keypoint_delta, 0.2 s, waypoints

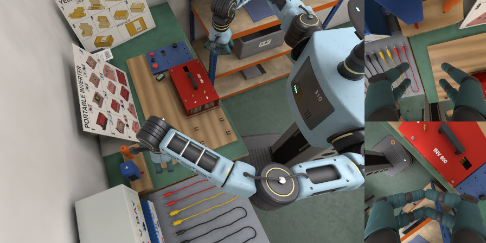R 110 714 669, 0 100 0, -91 0 41, 0, tips 19 -7 108, 19 7 109, -19 7 109, -19 -6 109. L -104 714 208, 0 100 0, -12 0 99, 60, tips 19 38 131, 19 -38 131, -19 -38 131, -19 37 131. Base. Camera 896, -6 90 43, 100 6 0

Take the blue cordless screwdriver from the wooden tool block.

R500500500t500501499i500499499m500499499r500501499 L507502504470502494477496483t500503500i500497500m500497500r500504500 B500500500
